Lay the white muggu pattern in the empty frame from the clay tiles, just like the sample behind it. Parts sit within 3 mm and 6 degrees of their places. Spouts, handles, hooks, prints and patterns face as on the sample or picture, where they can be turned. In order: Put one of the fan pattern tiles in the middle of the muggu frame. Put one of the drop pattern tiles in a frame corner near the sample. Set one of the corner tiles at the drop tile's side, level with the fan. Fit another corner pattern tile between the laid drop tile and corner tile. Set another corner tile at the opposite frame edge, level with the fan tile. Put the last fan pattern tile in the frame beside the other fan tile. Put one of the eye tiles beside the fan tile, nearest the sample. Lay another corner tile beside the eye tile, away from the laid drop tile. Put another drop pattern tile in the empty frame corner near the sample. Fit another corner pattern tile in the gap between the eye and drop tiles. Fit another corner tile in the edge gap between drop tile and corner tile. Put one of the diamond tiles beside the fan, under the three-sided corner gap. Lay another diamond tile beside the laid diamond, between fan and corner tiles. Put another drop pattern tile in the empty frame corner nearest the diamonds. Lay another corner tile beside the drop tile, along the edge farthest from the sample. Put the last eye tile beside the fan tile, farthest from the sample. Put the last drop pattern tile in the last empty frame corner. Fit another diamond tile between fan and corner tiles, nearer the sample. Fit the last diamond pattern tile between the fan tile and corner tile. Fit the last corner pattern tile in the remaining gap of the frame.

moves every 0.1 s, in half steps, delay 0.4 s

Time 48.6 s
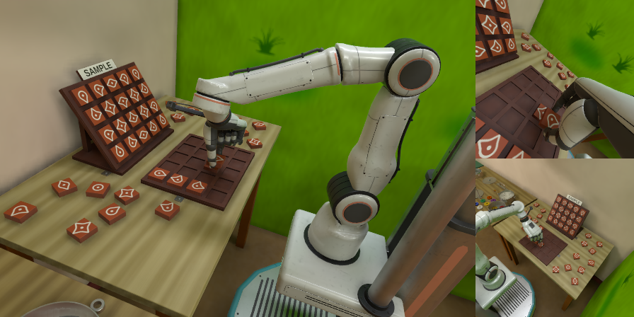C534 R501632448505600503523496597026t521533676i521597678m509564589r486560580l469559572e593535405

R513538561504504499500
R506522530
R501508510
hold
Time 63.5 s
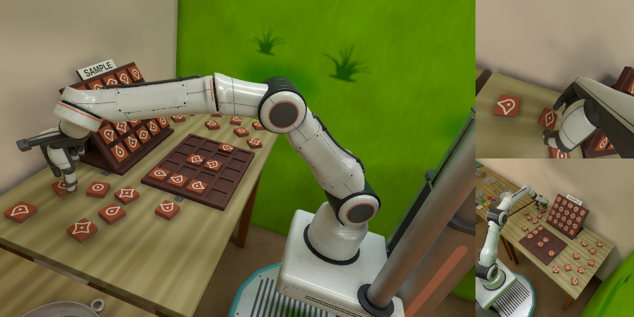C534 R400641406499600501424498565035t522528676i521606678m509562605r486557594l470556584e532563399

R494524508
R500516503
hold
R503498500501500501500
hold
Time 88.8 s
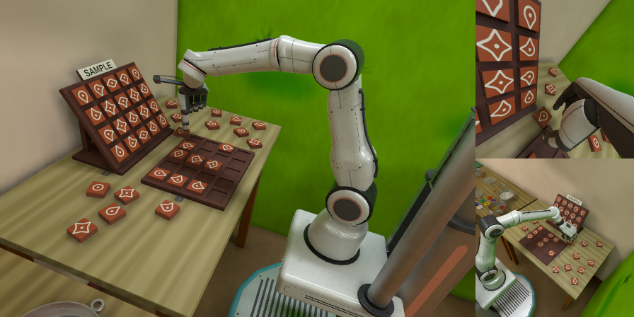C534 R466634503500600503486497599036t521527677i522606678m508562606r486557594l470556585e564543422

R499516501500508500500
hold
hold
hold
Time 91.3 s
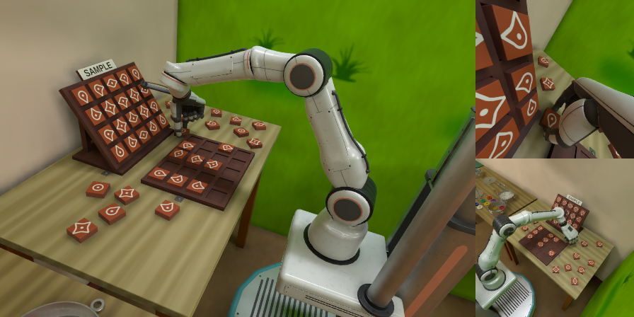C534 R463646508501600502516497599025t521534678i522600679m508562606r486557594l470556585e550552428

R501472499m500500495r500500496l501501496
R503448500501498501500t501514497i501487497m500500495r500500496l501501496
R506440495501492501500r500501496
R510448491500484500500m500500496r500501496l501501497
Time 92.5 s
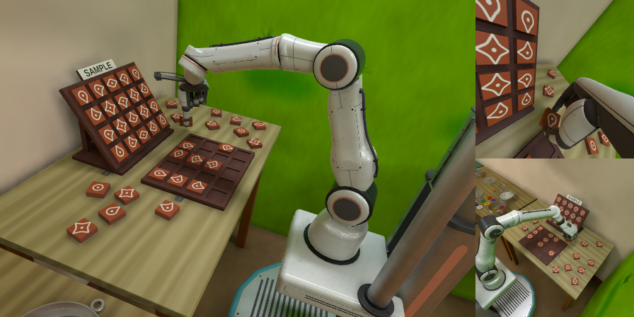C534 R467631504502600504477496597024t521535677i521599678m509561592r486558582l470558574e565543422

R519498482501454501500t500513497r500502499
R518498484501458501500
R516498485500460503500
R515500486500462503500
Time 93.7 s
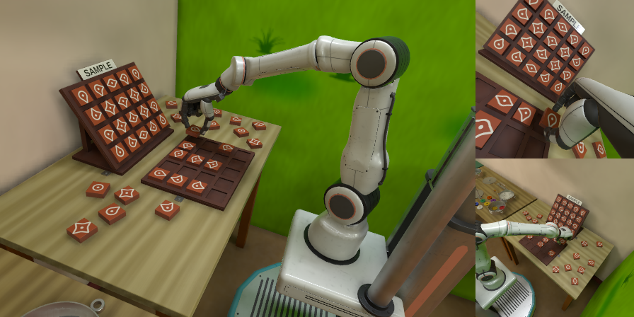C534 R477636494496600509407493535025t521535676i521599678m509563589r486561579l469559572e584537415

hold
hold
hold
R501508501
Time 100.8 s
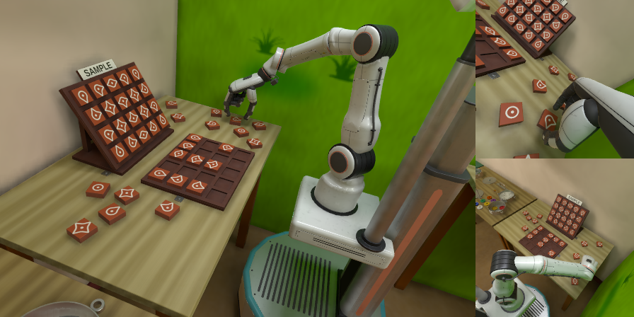C534 R516642549498600500400498507036t521527676i521606678m509562605r486557594l470555584e602537471

hold
hold
hold
R500498500t500505501i500494500
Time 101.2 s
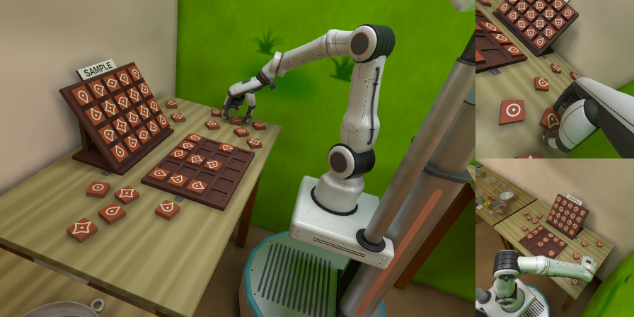C534 R516646549498600500400498507036t521527676i521606678m509562605r486557594l470555584e601538473

R500498500500502500500t500510501i500488500
Rt500512500i500487500
R501498499500502500500t500512500i500494500
R501498499500504500500t500504499i501495499
Rt501508497i502490497m500500497r500501497l500501497
R499500499500502500500t501512496i502484496m500499495r500500496l501500496
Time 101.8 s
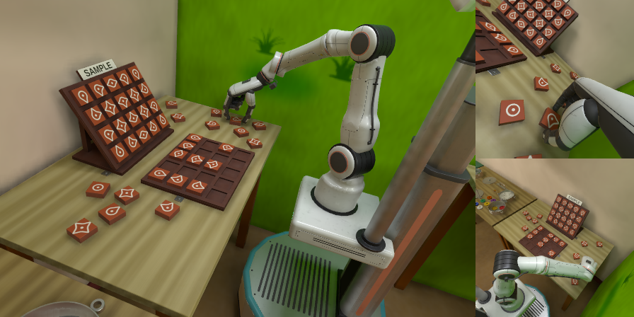C534 R516646549498600500400498508029t522531677i521601678m509562605r486557594l470555584e601538473

R500496500500502500500i501486497r500500496l501501496
R501474499t501515497i501487497m500500495r500500496l501501496
R499450496m500500495r500500496
R487442474501498501500r500501496l500501497
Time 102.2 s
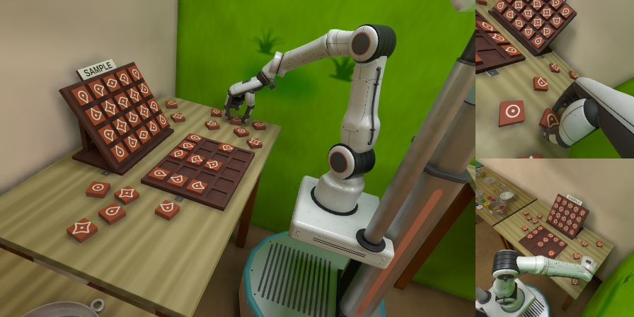C534 R516646549498600500400498510026t521533677i521599679m509562605r486557593l470555584e601537472

R476448446501496501500t501514497m500500496r500501496l500501497
R460460417m500500496r499501496l500501497
R448472399501504501500
R444486388501508501500m500501496r499501497l500501497
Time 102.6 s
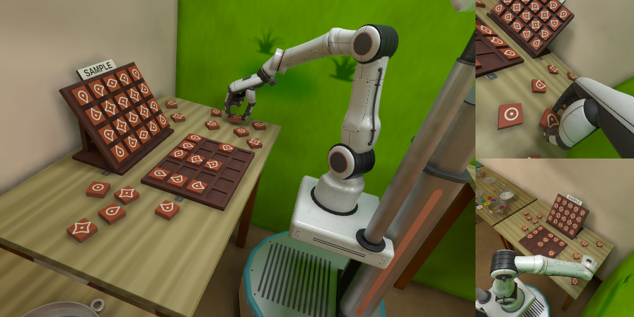C534 R516641549498600500401498511025t521533677i521598678m509561598r486557587l470557578e602537470

R444494388501508501500
R444500388501506501500
R444498388500506503500m500502498r500502498l500501499
R444498388500506503500
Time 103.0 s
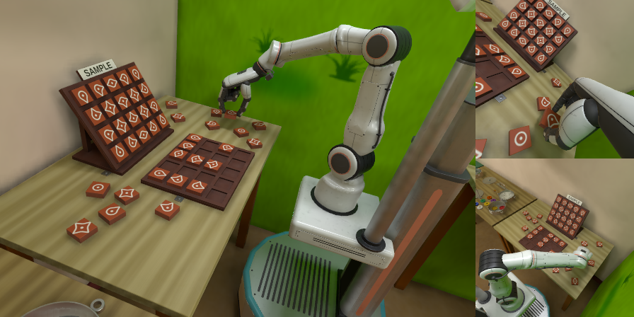C534 R508632533497600502401497510025t521533676i521598678m510561593r486558583l470558575e608535460

R444498391501508504500
R444500391501508504500
R447498394500506503500
R447498394500506503500
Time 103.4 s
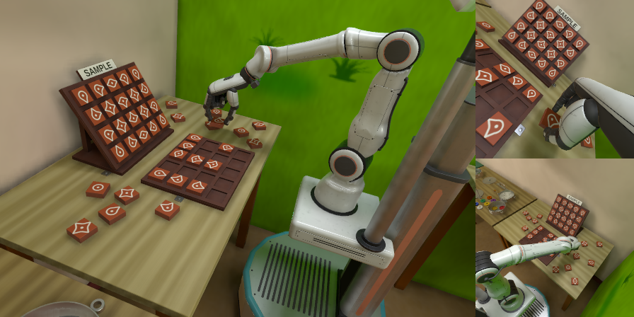C534 R495632509497600503401497516026t521533676i521598678m510563590r486559581l469559573e614535454

R445498396500508503500
R445498393500508503500
R444500391501506501500
R449518400500506503500
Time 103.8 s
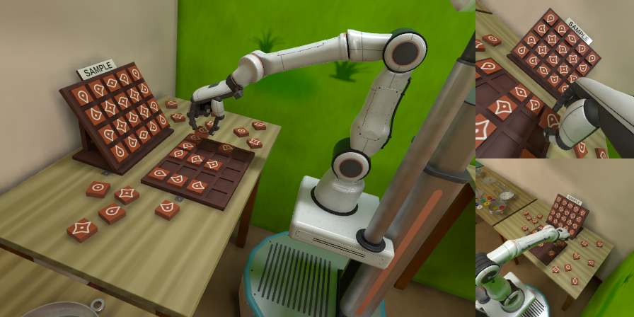C534 R484632485496600506402495521026t521533676i521598678m509564589r486560580l469560572e614535455

R456538413500506503500
R470538441500504503500
R484524468
R495508491
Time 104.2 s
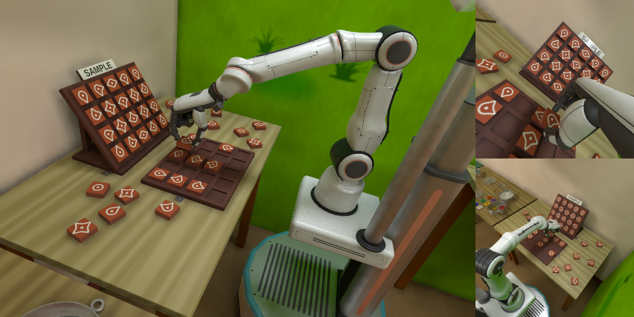C534 R472632462496600508404494526026t521533676i521598678m509564589r486560580l469560572e606535456

hold
hold
hold
hold
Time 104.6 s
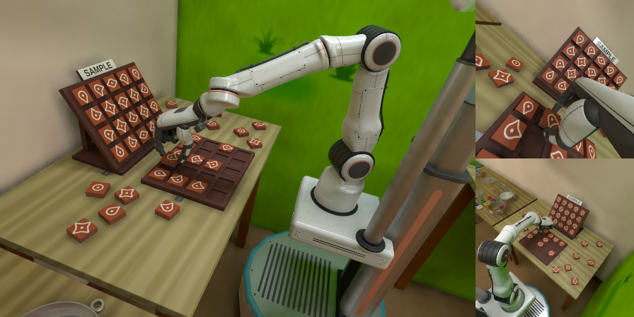C534 R464639448495599509405493529026t521533676i521598678m509564589r486560580l469560572e595537453

hold
hold
R503498503
hold
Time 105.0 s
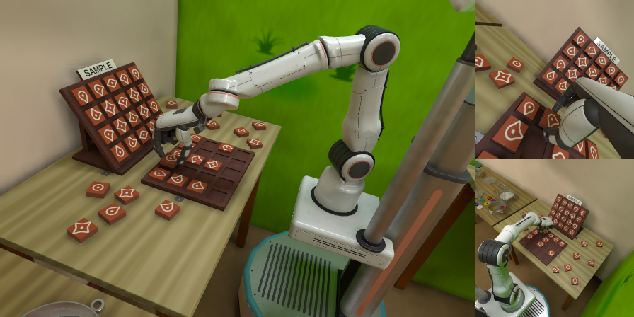C534 R464639448495600508405492529026t521533676i521598678m509564589r486560580l469560572e595537453

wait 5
R499504496
R498512491501498501500
R498512491
R500508497499500501500
R500504503492500497500
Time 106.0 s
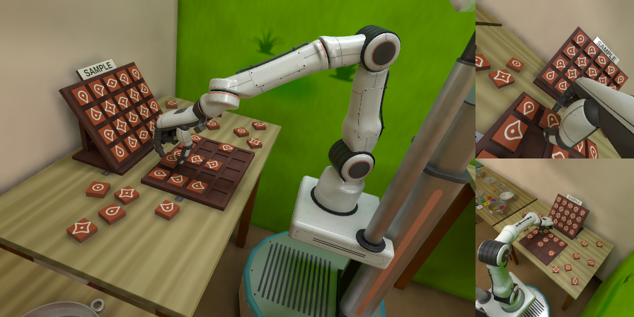C534 R464639448495600508405492529026t521533676i521598678m509564589r486560580l469560572e595537453

R501504507486500494500
R500500506489500497500
hold
hold
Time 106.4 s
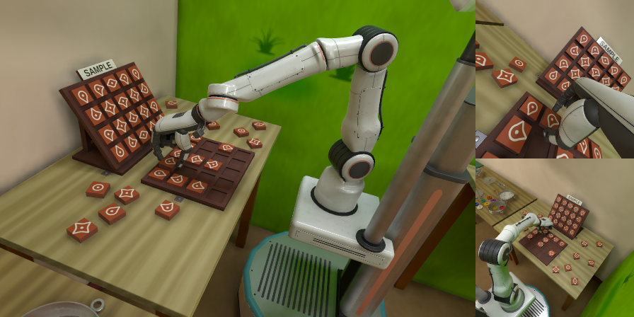C534 R463642446494599508404492528026t521533676i521598678m509564589r486560580l469560572e594537453

hold
hold
R503500503t501507499i501493499
R503500503497500500500t499500500i500499500
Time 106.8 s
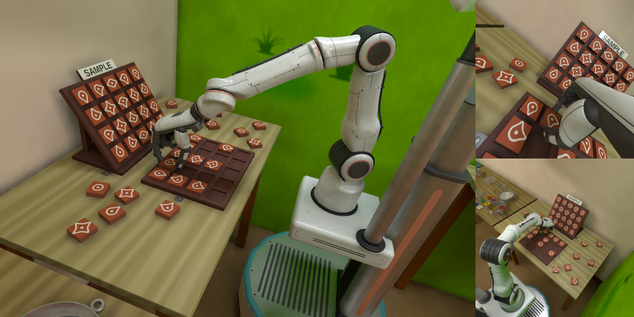C534 R463643447497600501404497528026t521533676i521598678m509564589r486560580l469560572e593537453

R501498501t500499500i500501500
R501494501t500498500i500501500
R503482500t500498500i500502500
R503460500501500501500t500498500i500503500
R505452512503502500500t500495500i500507500m500498506r500500504l501497503
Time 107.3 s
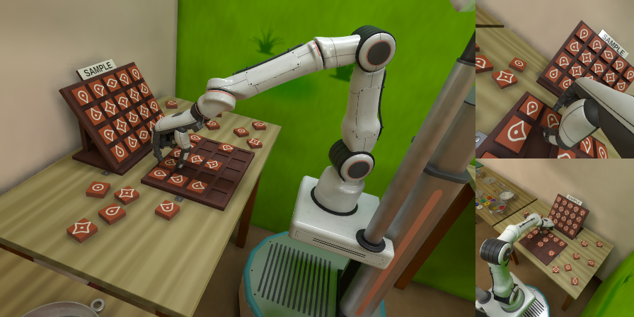C534 R464643447497600500404497529028t521532677i521599679m509564589r486560580l469560572e593537454

R513458535501508499500t500497500m500497510r500498505l500498504
R523474561499514499500i500503500m500497511r500496507l501497508
R527488583500518500500m499500509r500498508l500499505
R529498598500520500500m499501507
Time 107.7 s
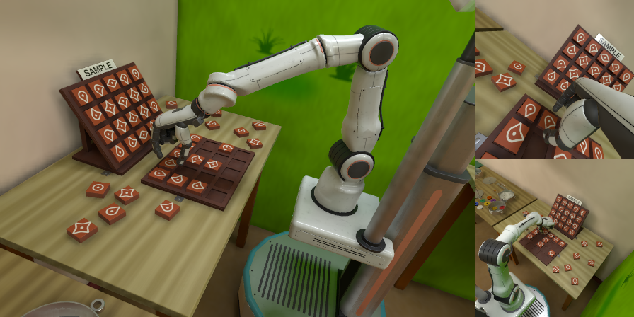C534 R464638447496600501404496529032t521530677i521602678m509564589r486560580l469560572e594537454

R527498600500522500500r500501505l501500502
R522498602501522499500r500500503l501500502
R515498603501522499500m500500501r500500503l501500502
R509500605501522499500l500500503
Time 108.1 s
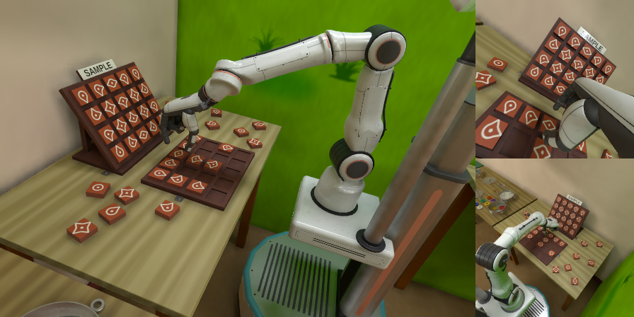C534 R468633461497600501408497539035t521527677i521606678m509561602r486557589l469556580e600536455

R505500604503522500500
R499498603503524500500
R495498605503524500500l501499501
R487498604503522500500
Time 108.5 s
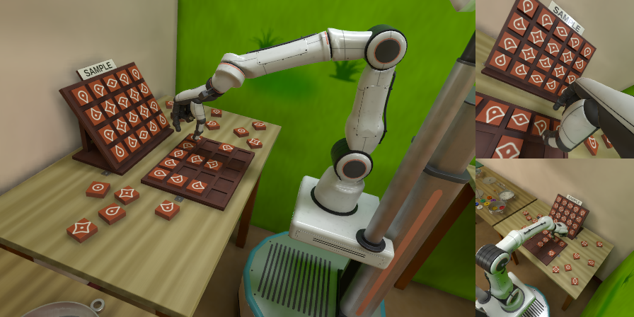C534 R472633483497600500415498553036t521527677i521606679m509561605r486557593l470556582e602536457

R481500604503522500500
R475500604503522500500
R470498601503522500500
R464498597503524500500
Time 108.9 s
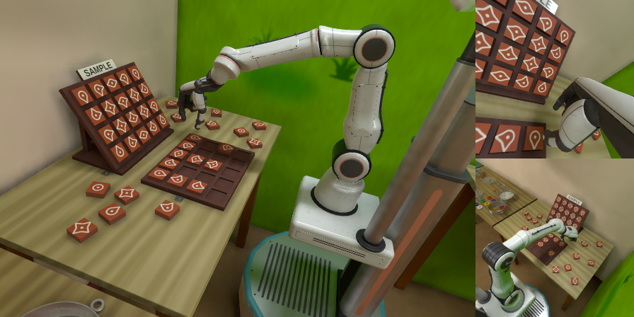C534 R471633505498600501426498567035t521527677i521606679m509561605r486557594l470556584e597537460

R460498596503524500500
R453498594503522500500
R450498591503522500500
R445498588504522502500
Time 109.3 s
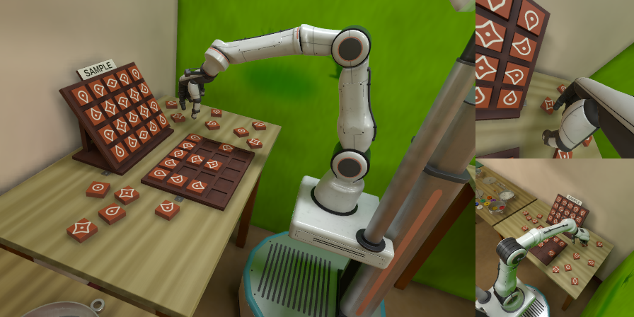C534 R465633527499600501437499578035t521527677i521606679m509561605r486557594l470555585e585540466

R441498586504522502500
R440510579501522501500
R445530567501518501500
R457538550504514502500
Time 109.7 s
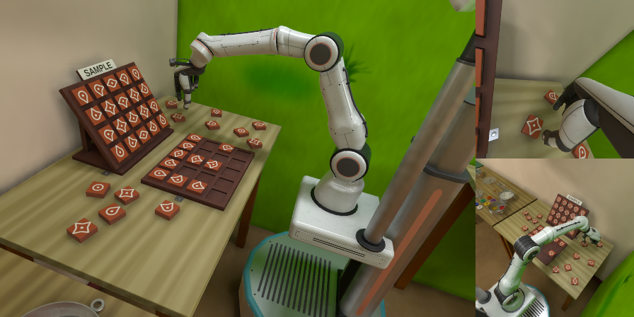C534 R455633547500600501451499587035t521527677i521606679m509561605r486557594l470555585e570548475

R475526529504508502500
R487512512
hold
hold
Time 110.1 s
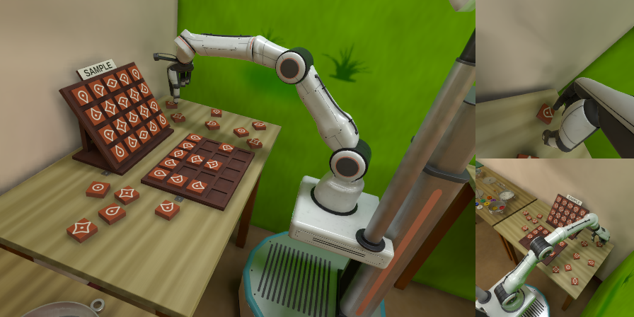C534 R443637563500600501465500594035t521527677i521606679m509561605r486557594l470555585e554564486

hold
hold
hold
R501504504500504500500
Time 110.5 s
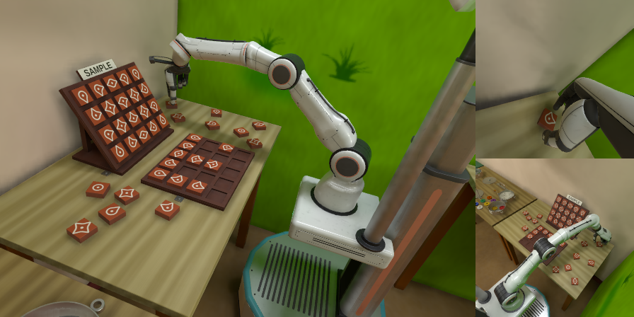C534 R440640566500600502467498594035t521527677i521606679m509561605r486557594l470555585e549570488

R498516513501506501500
R499526514501506501500
R500524508
R501516501
hold
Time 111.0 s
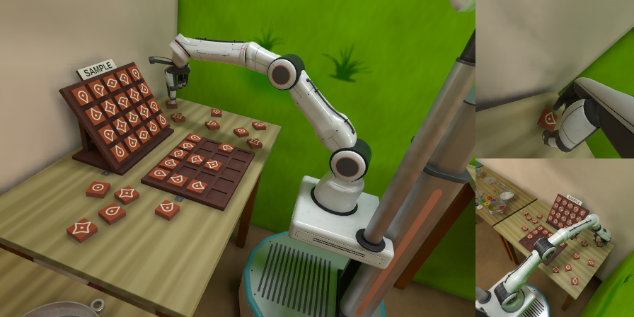C534 R440641566500600502469498595035t521527677i521606679m509561605r486557594l470555585e549570488

hold
hold
hold
hold
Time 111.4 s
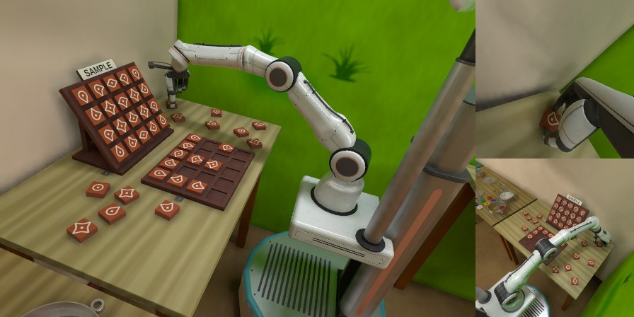C534 R440646568499600503470497595035t521527677i521606679m509561605r486557594l470555585e547573490

Rt500506500i500492500
R501498499500498500500t500512500i500487500
Rt500512500i500486500
R501498499499496501500t500506500i500497499
Rt501503499i501493498r500500499l500500499
R503500500500498500500t501508498i502488497m500500496r500500496l500501497
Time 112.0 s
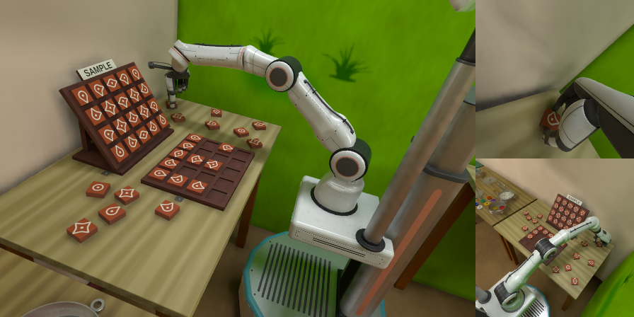C534 R440646568499600503470497595031t521530677i521603679m509561605r486557594l470555585e547572489

R500498500500498500500t501512497i502484497l501500496
R501494499500496500500m500500495r500500496l501501496
R501474499t501514497m500500495r500500496l501501496
R503450497r500500496
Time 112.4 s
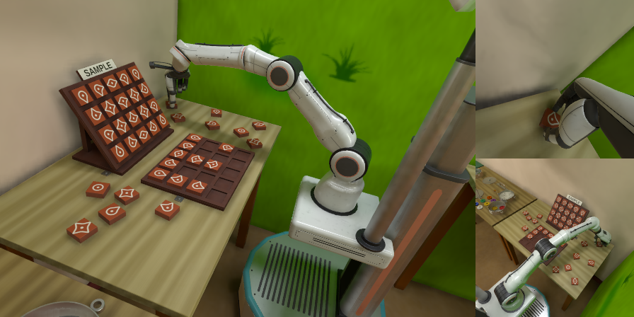C534 R440646568499600502468498595026t521533677i521599679m509562605r486557593l470555584e548572490

R511440485500492500500m500500496r500501496l500501497
R521446470500482500500m500500496r500501496l500501497
R530458456501468499500
R539470445501454499500m500500496r499501496l500501497
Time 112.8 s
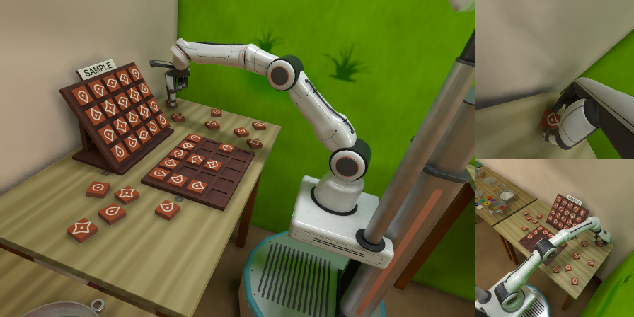C534 R440643568499600502466498594025t521533677i521598679m509562598r486557588l470557579e548571490

R542484440501448501500
R542492440501446501500m500501497r499501497l500501497
R542498440500444500500
R542500440499444499500m500502498r500502499l500501499
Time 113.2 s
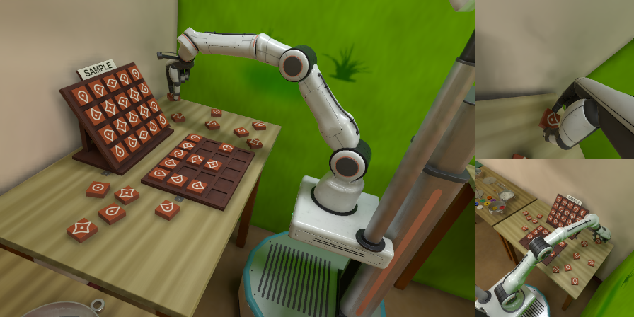C534 R444633561499600503450497587025t521533677i521598679m509562594r486558584l470558575e556562486

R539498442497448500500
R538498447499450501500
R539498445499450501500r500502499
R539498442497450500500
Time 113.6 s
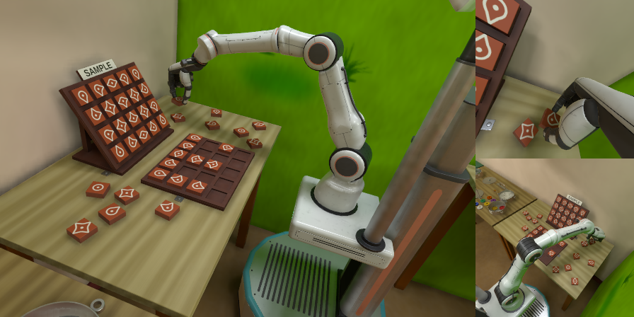C534 R453632548498600505419496559026t521533677i521598679m509563590r486558580l469559572e571549479

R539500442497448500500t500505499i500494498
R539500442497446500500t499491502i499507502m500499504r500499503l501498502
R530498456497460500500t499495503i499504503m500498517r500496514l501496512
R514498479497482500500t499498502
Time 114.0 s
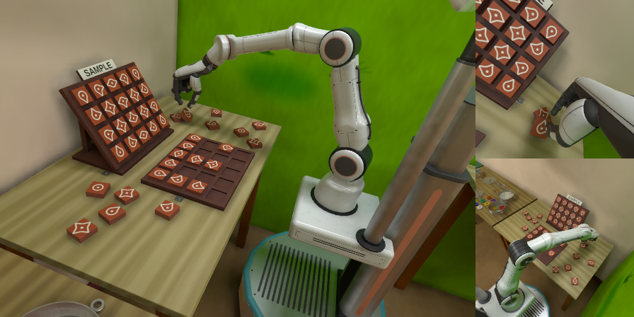C534 R461631536496600505403495525008t522546674i523585676m509564589r486561580l469560572e581543476

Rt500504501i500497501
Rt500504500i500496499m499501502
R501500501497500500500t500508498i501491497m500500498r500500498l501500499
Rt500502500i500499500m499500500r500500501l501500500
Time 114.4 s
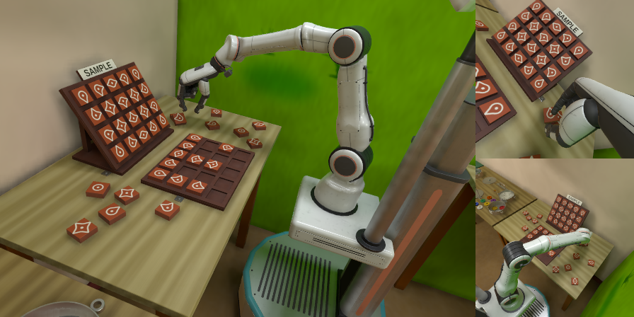C534 R468631526495600504400495493013t521541676i522590678m509561599r486558588l470556579e586541474

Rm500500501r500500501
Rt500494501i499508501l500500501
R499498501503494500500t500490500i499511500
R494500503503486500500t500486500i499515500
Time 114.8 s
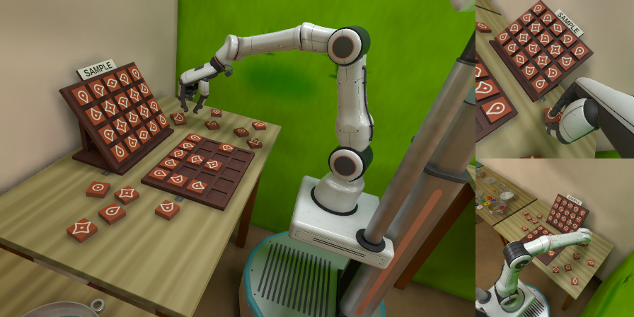C534 R468632526495600503400495493003t522548676i523582677m509562604r486557592l470556584e586541474

R490504504504478502500t500484500i499517500
R486508505504472502500
R483510508506468503500
R484516509506470503500
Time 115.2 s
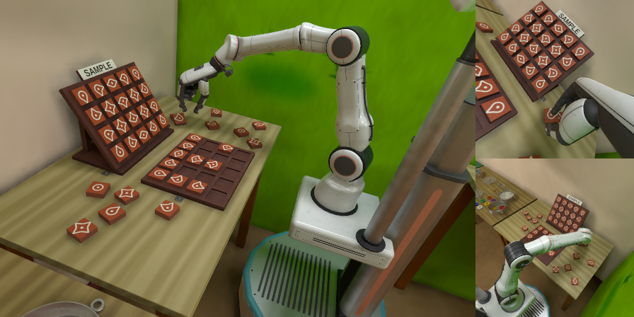C534 R468632526495600504401495490015t521541677i522592678m509562606r486557594l470556584e585541474

R485520508506470503500
R484522506506470503500
R486516505504472502500
R488508505503476503500
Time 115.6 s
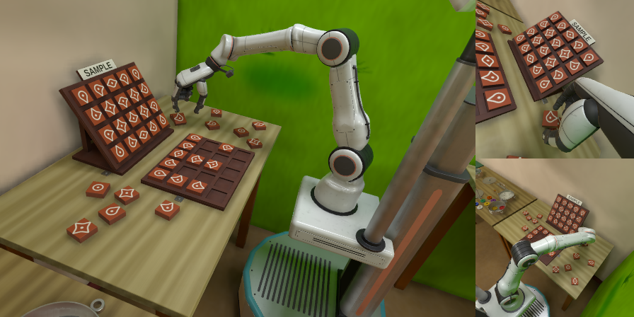C534 R464634527492600506405495468035t521528677i521606678m509562606r486557594l470556584e580544479

R493502504503484503500
R499504501501492501500
hold
R500500500
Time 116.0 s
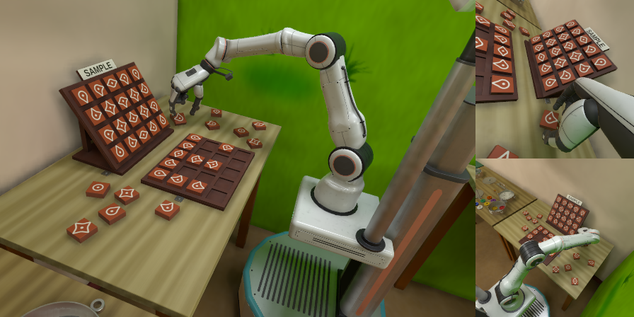C534 R460638529489599508414495449036t521527677i521606678m509562606r486557594l470556584e574549485

R500498500
hold
hold
R499502496504502502500
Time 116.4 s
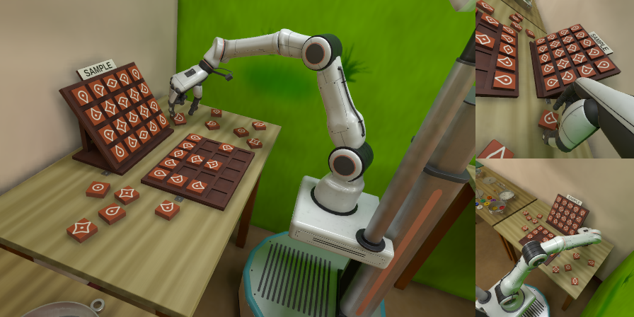C534 R459639529488599508418495444036t521527677i521606678m509562606r486557594l470556584e572551486

R493510490513506502500
R492516485514506503500
R493518493
R499516501504502502500
hold
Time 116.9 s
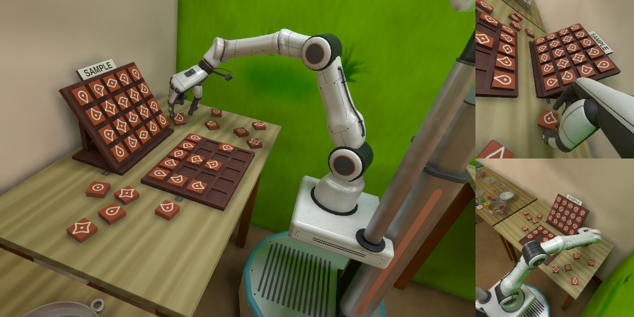C534 R459639529488599510417495444036t521527677i521606678m509562606r486557594l470556584e572550486

R501500499
hold
hold
hold
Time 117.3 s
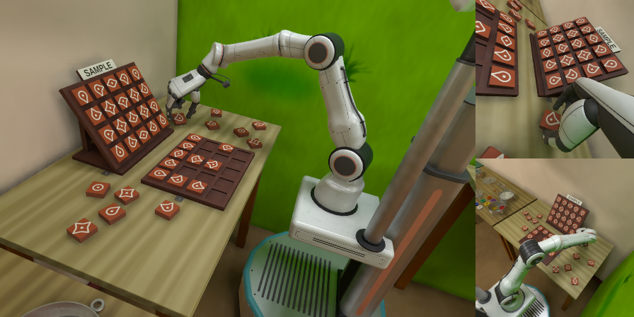C534 R457643528487598517416498447036t521527677i521606678m509562606r486557594l470556584e572549484

R503498500500498500500t500507500i500495500
Rt500512500i500490500
R501498499500496500500t500513500i500488500
Rt500502500i500488500
R501498499500498500500t500503499i500496499m500500499r500500499
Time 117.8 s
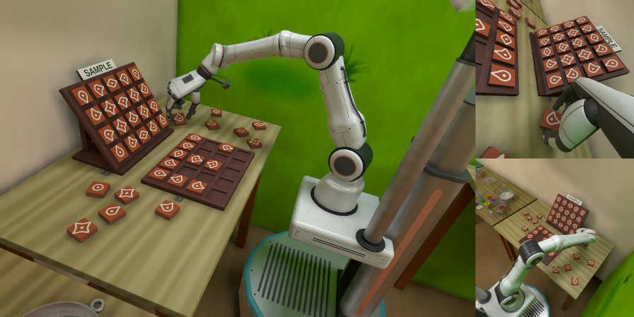C534 R457643528487598517416498446035t521527677i521606678m509562606r486557594l470556584e573549483

R501500501500498500500t501508498i502492498m500500496r500500496l500500497
R501500501500496500500t501515497i502490497m500499495l501501496
R501494499m500500495r500500496
R501472499t501515497i501487497m500500495r500500496l501501496
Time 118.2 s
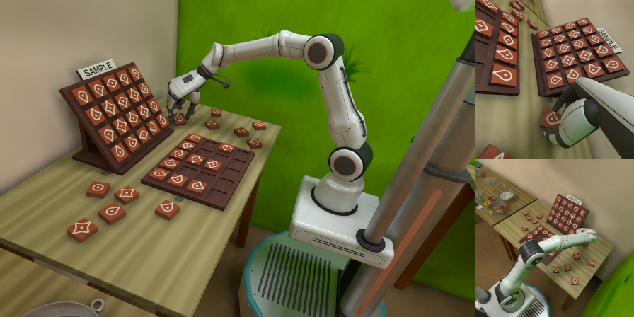C534 R457643528486598516417498445026t521533677i521599679m509562605r486557594l470556584e572549484

R504450496500498500500m500500496r500500496
R519440482494494497500m500500496r500501496l501501497
R536450465488488492500m500500496r500501496l500501497
R551468446481476488500
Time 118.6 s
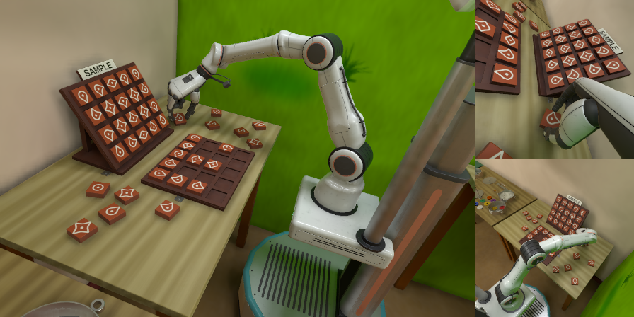C534 R457643528486598516418498443025t522535677i522599678m509562600r486557589l470557581e572550484

R564488431477462483500m500500496r499501496l500501497
R570500425475458479500
R570500423476456476500m500501497r499501497l500501497
R570502420477456472500
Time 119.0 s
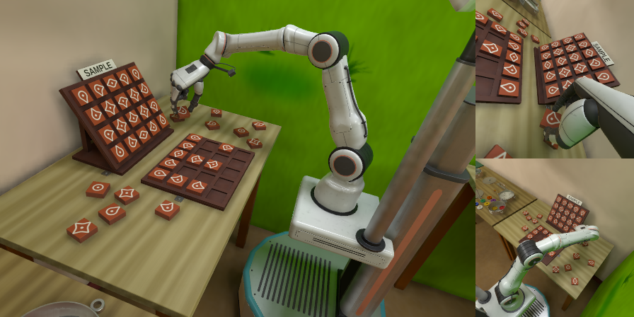C534 R462632523488599510422497437024t522535677i521599678m509562594r486558584l470558576e575548482

R567506420479456471500t500514497m500502498r500502498
R560524426483462472500
R551542437486466475500
R535538458489478483500
